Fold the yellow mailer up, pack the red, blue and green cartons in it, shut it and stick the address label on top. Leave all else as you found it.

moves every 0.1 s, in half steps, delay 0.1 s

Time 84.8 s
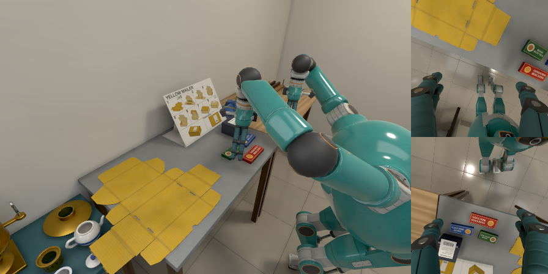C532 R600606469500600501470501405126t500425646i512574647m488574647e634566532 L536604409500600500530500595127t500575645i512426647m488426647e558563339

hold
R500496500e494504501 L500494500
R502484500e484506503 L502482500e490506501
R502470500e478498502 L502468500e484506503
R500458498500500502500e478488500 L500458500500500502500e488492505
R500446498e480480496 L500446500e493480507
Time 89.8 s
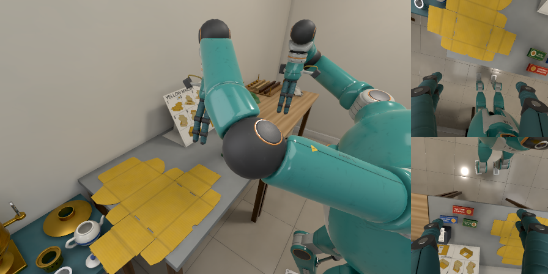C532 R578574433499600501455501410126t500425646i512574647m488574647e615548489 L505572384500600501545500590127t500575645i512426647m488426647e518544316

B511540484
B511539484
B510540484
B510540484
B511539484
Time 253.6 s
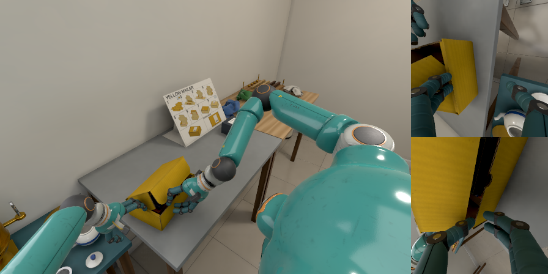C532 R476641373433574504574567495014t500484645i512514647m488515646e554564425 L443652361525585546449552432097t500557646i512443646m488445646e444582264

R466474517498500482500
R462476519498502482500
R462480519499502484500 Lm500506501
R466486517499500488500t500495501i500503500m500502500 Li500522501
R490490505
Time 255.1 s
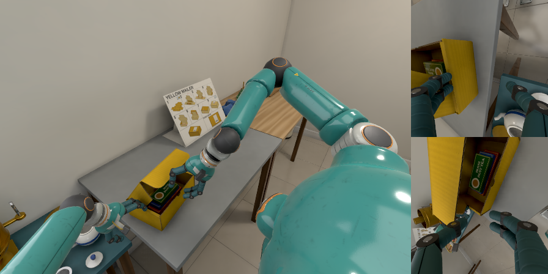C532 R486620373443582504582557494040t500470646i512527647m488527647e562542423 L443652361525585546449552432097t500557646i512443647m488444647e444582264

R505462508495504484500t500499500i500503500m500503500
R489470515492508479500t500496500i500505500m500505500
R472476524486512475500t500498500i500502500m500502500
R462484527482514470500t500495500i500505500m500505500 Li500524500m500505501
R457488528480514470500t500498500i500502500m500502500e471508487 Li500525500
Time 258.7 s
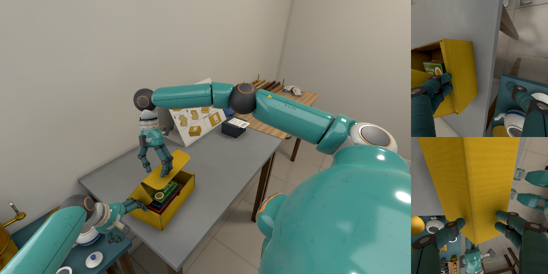C532 R463617386508596472588480456053t500466645i512536646m488535646e533558402 L443652361525585546449552432097t500557646i512443646m488444646e444582264

R504514496514500523500
R508514495518500528500t500499501i500498501 Lm500502502
R508516495520500530500t500501500i500497500m500498500e545460536
R508516497519500532500t500503499i500497499m500497499 Li500528500
R506516497517498532500t500508499i500493499m500494499
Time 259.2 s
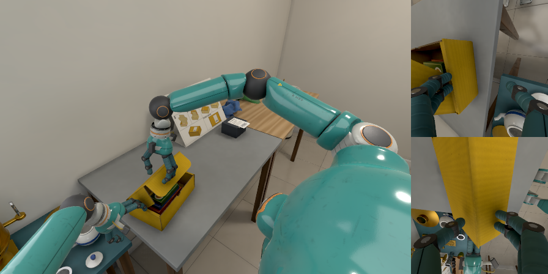C532 R465621385482598489589511455051t500466645i512536647m488533647e545549413 L443652361525585546449552432097t500557646i512443646m488444647e444582264

R506518497515498531500t500509498i500492498m500493498
R504518496515500531500t500504500i500495500m500497500 Lm500502501
R506520497517500534500t500497501m500501501e520468502
R506520495517498534500t500497501i500501501m500501501 Lm500502500
R508522495515498531500t500502500i500498500m500499500
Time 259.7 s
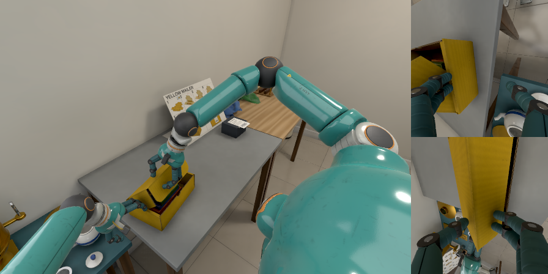C532 R467625385453588503580544460043t500470645i512533647m488529646e552541415 L443652361525585546449552432096t500557646i512443646m488444647e444582264

R508526495515498531500t500506499i500495499m500496499
R508530495513498531500t500506499
R510532495513500531500t500497500i500496500m500501500 Li500528500
R504520496508500523500t500495501i500497501m500502501e501540516
R498508500503500510500t500495501e499514506
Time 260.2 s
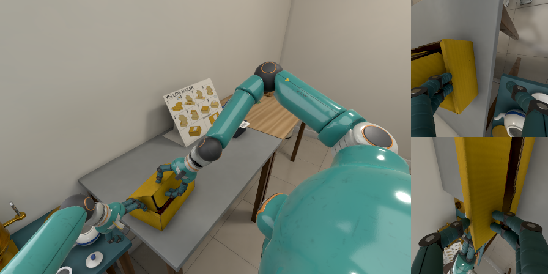C532 R469631383432572512566567467039t500472645i512530646m488527646e553549420 L443652361525585546449552432096t500557646i512444646m488445646e444582264

Ri500497501e498504500
Lm500501501
hold
Rt500502500m500498500 Li500528500
R500510500t500504499i500496499m500497499
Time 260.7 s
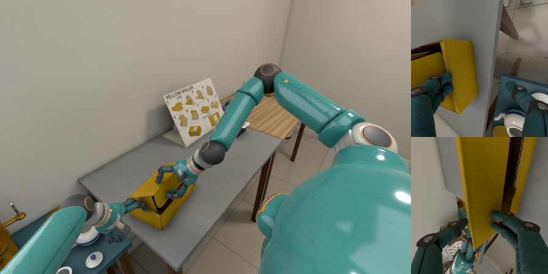C532 R469631383431572512565568467041t500471645i512529647m488528647e553549420 L443652361525585546449552432096t500557646i512444646m488444646e444582264

R506522495t500506499i500494499m500496499
R509524493498502496500t500504499i500496499 Lm500501501
R508516495495502490500t500499500i500499499m500502500
R506508497493500485500t500496501i500502500m500505501 Lm500500501
R506506497493500485500
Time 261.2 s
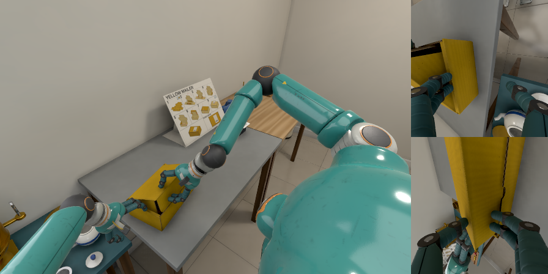C532 R472635381436576510569563465040t500470645i512528646m488527646e552549419 L443652361525585546449552432096t500557646i512444646m488445647e444582264

R506506497493500485500t500494500i500506500m500507500
R506506497493500487500t500498500i500503500m500503500
R506506497493500487500t500494499i500506500m500506500 Li500529501
R506508497493500487500t500497499i500503500m500503500
R506518497t500498499i500503500m500503500
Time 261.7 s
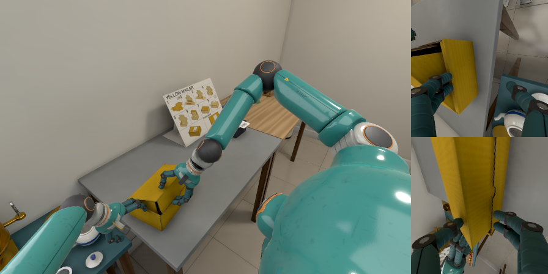C532 R475637380445584506576552461057t500460645i512534647m488534647e552545417 L443652361525585546449552432096t500557646i512444647m488444647e444582264

R506528497500500498500t500501500 Li500529500
R506524497t500502500
Rt500503500 Lm500499500
R498504502500500500500t500504500
R498504502t500505500
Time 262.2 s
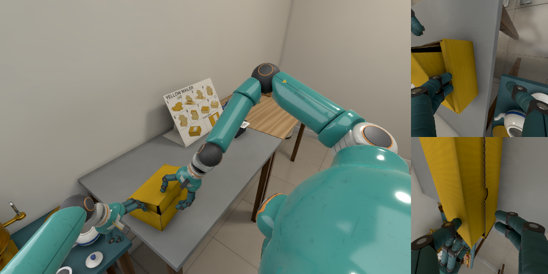C532 R476640379446584506576552461059t500460645i512535647m488535646e551548418 L443652361525585546449552432096t500557646i512444647m488445647e444582264

hold
Rt500505500
hold
Rt500505500 L503520492i500530500
R500504500 L503510494
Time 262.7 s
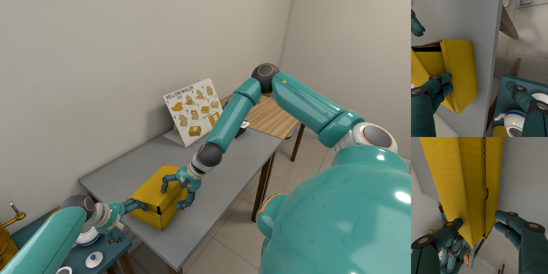C532 R476640379446584506576552461056t500463645i512535647m488535646e551548418 L443652361525585546449552432096t500557646i512444647m488445646e444582264

R502514500 L499498494
R504524498t500504500 L495486492i500528499m500497500
R506530499 L491476489m500494500
R504530498 L491472489i500521498m500491500
R504530498t500501500 L497480494i500501499m500492499
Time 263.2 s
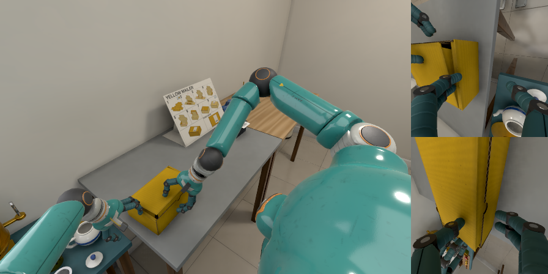C532 R477646379446584506576552461053t500466645i512535647m488535646e550553419 L442647359524587542447548430084t500557646i512469647m488444647e444579263

R502530498 Li500480500m500499499
R502522500 L500500500i500476500m500501499
R500510500t500501500 Li500482500m500502500
Rt500501500 Li500490499
Rt500501500
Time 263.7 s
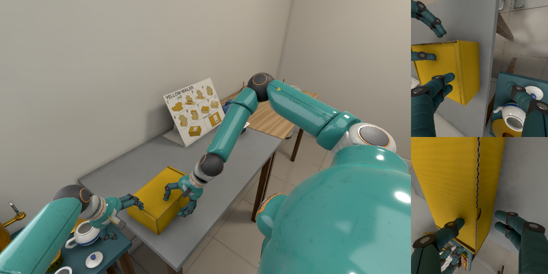C532 R477649379445583506576553461054t500464646i512535647m488535646e549556419 L442645359524587542447548430095t500557646i512446647m488444647e444578263

Rt500501500 L500504500
Rt500500501
Rt500500501 L500504500
Rt500500501 L500506500
Rt500500499
Rt500500499
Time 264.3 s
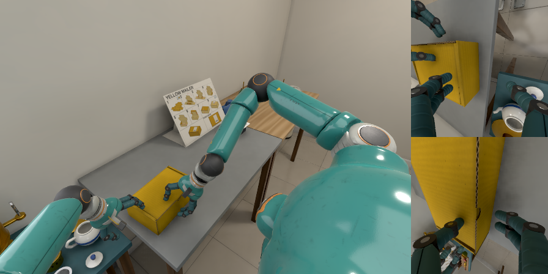C532 R477649379445583506576553461055t500463646i512535647m488535646e549556419 L442646359524588542447548430096t500557646i512444646m488444647e444578263

hold
hold
R500490500
R502474500
R500466500
R504468500t500501500i500499500m500499500 L500500500
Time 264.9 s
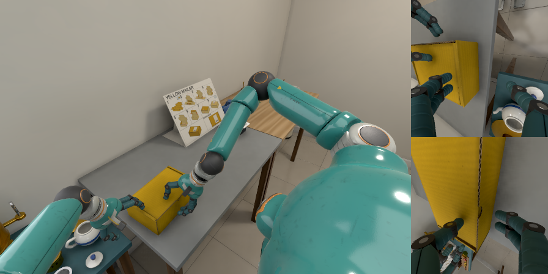C532 R477646379446584506576552461055t500463645i512535647m488535646e550552419 L442646359524588542447548430096t500557646i512444646m488444647e443578263

R519480516502502502500m500499500
R537492535503504506500
R556500553507504509500t500504500i500497500m500497500
R567502566509506509500t500502500i500498500m500499500
R570502570509506509500t500503500i500497500m500497500
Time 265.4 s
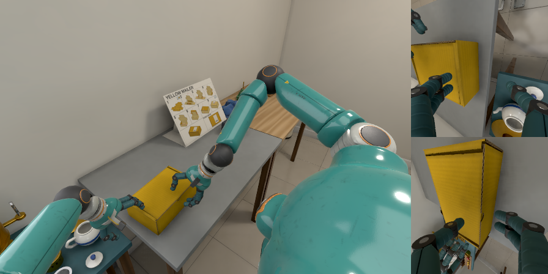C532 R486642388442581511572557462051t500466645i512534647m488534647e563551427 L442646359524587542447548430096t500557646i512444646m488444647e444578263

R570500570509506511500t500500501i500499500m500499500e587508538 L500498500
R572502570509506511500 L500480500e500482502
R570500570509506511500t500501500i500499500 L502460504496500502500
R572500570509508509500t500501500m500499500 L505456516485498507500
R572504570509508509500 L508468529475498512500
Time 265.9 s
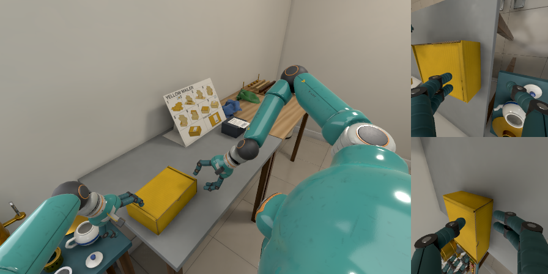C532 R505641408435573521564568463048t500467646i512532647m488532647e590554436 L442640360523589540446546429096t500557646i512444646m488444647e443573266

R570502572509506511500t500505499i500497499m500497499 L505474535470496518500
R570500572509506511500t500501500i500499500m500499500 L505482533470496518500
R568500574511506509500t500504500i500497500m500497500 L507486533470498518500
R564502574509506509500t500501500i500499500 L507486533470498518500
R562502578509506511500t500504500i500498500 L507486533470496518500
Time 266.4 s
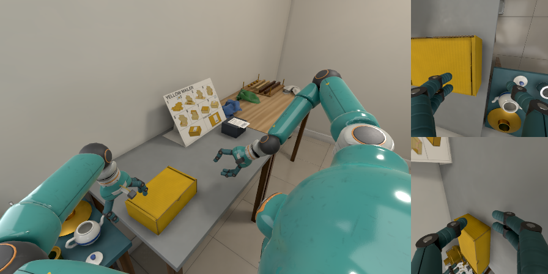C532 R524641428430564531555576466042t500470645i512530647m488530646e619557435 L443634368508599515444517419096t500557646i512444646m488444647e447566288

R561500582509506511500t500501500i500500501m500501500 L507486533470496518500
R559502579509506509500t500499500i500499500m500499500 L507488533470498518500
R557502581509506509500t500500499m500500501 L506488529473498516500
R555502583509506509500t500499500i500498500m500498500 L505494516483498511500
R553500585509506509500i500499500m500500501 L501498506
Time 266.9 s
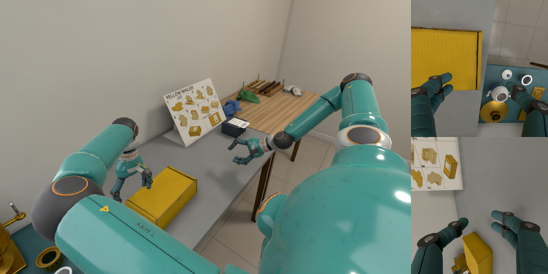C532 R540641450427554541545584470040t500471645i512529647m488529647e637557428 L445631375494599488446487417096t500557646i512444646m488444647e456563309

R549500584509506511500t500503499i500497499m500497499
R549502586509506511500t500502500i500498500m500498500
R549502588509506509500t500504499i500496499m500496499
R548502590509506509500t500501501i500499500m500498500
R547502588509506509500t500503500i500497500m500497500
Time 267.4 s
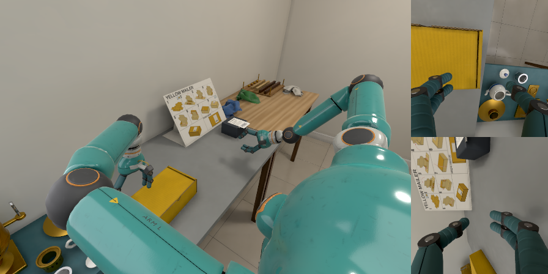C532 R553641475424543549536590475034t500474645i512525646m488526646e640558426 L445631376492599488446485417096t500557646i512444646m488444647e456563309

R545500586509508511500t500500501i500499501m500499501e483508511
R547500586507508511500t500503500i500498500m500497500 Le500492500
R544498590509506509500t500500501i500500501m500499500
R549502588509506509500i500499500
R545500586509508511500
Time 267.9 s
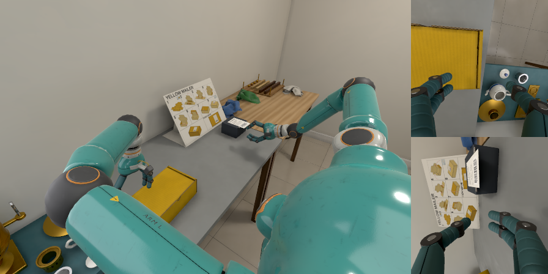C532 R566641499423532556526595481030t500476646i512524647m488523647e635563430 L445631376493599488446486417096t500557646i512444646m488444647e456562309

R540500574507506509500
R529500557505504506500t500501500
R515500531
hold
hold
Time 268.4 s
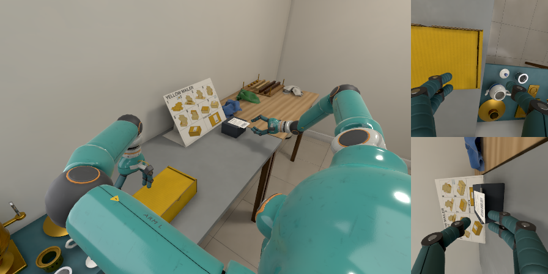C532 R573641514423525559519597485030t500476646i512523647m488523647e630569433 L445631376493599488446486417096t500557646i512444646m488444647e456562309

hold
hold
hold
R502500500 L500498500
R504500500500502500500
hold
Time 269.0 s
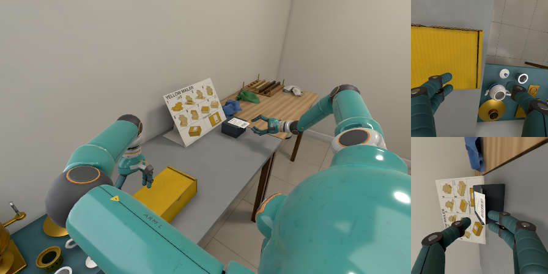C532 R574640514424525560519597485030t500476646i512523647m488523647e630568433 L445630376493599488446486417096t500557646i512444646m488444647e456562309

L500498500
hold
hold
R489514509500498500500t500501500i500499500m500499500
R478526520t500503500i500496500m500496500
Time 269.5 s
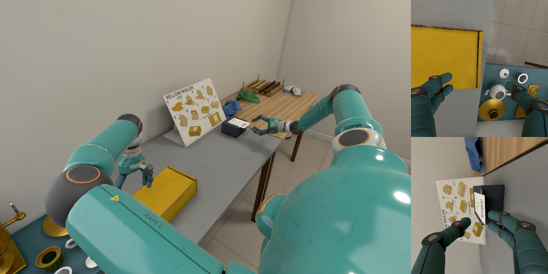C532 R573641514424525560519597485030t500476646i512523647m488523647e629570433 L445630376493599488446486417096t500557646i512444646m488444647e456562309

R472526526t500506498i500496499m500496499e459528515
R472518526t500504500i500497500m500497500
R472508524t500505498i500497499m500497499
R478506518t500511496i500492497m500492497
R487500513t500502500i500498500m500498500
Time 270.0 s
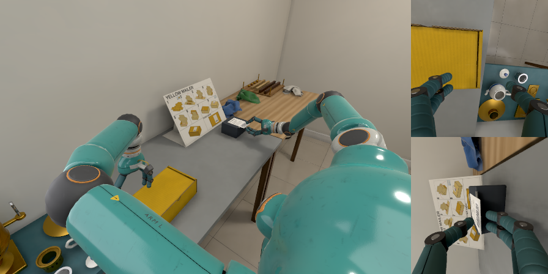C532 R566646521424525559519597485015t500485644i512517645m488517645e620577436 L445630376493599488446486417096t500557646i512444646m488444647e456562309

Rt500506498i500495499m500495499
R500498500t500497502i500502502m500502502 L500500500
Rt500500502i500499501m500499501
Rt500500502i500498501m500498501
Rt500503501i500496500m500496500
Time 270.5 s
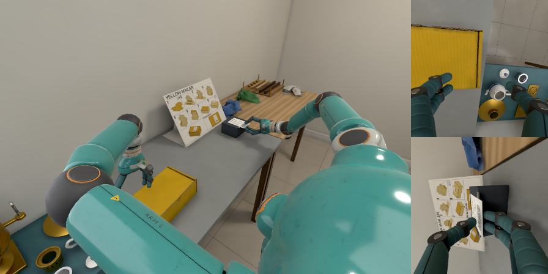C532 R565646521424525560519597485011t500486645i512515646m488515646e620577437 L445630376493599488446486417096t500557646i512444646m488444647e456562309

Rt500504500i500496500m500496500
R500500500t500505500i500496500m500496500
Rt500505500i500496500m500496500
Rt500504500i500496500m500496500
Rt500503500i500495500m500496500
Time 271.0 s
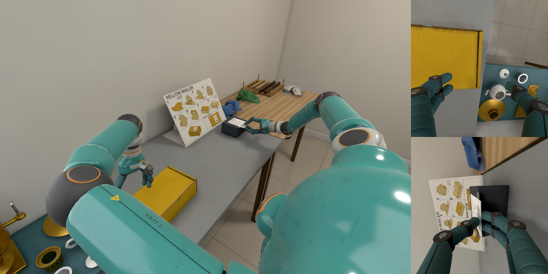C532 R565646521424525560519597485000t500493645i512509646m488509646e620577437 L445630376493599488446486417096t500557646i512444646m488444647e456562309

Rt500499500i500495500m500495500
Rt500506497i500496498m500497498
Rt500518490i500488494m500489494
Rt500529482i500481489m500482490
Rt500530480i500478487m500479488
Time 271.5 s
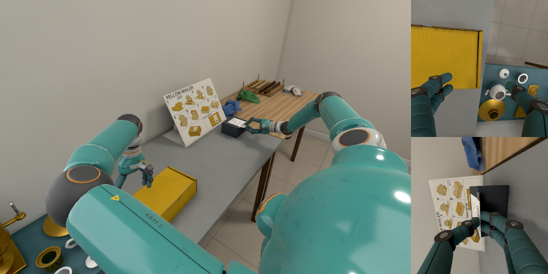C532 R565646521424525560519597485000t500495645i512507646m488506646e620577437 L445630376493599488446486417096t500557646i512444646m488444647e456562309

Rm500478488
hold
Rt500527481
hold
hold
R502490498
